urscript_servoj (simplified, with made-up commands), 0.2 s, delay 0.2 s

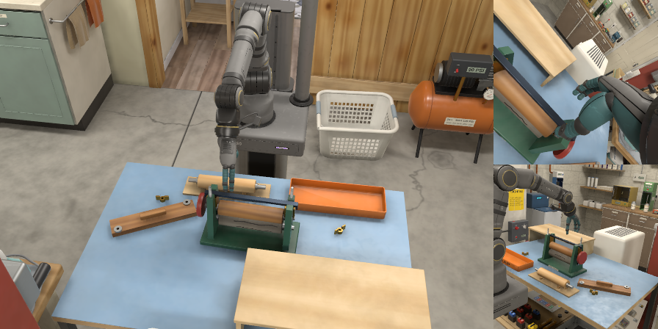R joints -13 9 -17 101 11 34 -13, 540 3 1091, -1 -1 -100, 100 6 -1, 65, tips 13 1 104, 20 78 105, 5 78 105. Torso joints 577. Base. Camera 1471 199 2024, -72 -12 -68, -16 99 0
servoj([-0.2288, 0.1593, -0.2953, 1.7586, 0.1917, 0.6018, -0.2350])
rq_move(50)
set_thumb([0.013, 0.001, 0.104])
set_index([0.020, 0.078, 0.105])
set_middle([0.005, 0.078, 0.105])
set_torso([0.577])
set_base([0.000, 0.000, 0.0000])

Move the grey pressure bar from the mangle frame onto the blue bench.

servoj([-0.4234, 0.2140, -0.3201, 1.8157, -0.0853, 0.4842, 0.2329])
set_thumb([0.013, 0.001, 0.105])
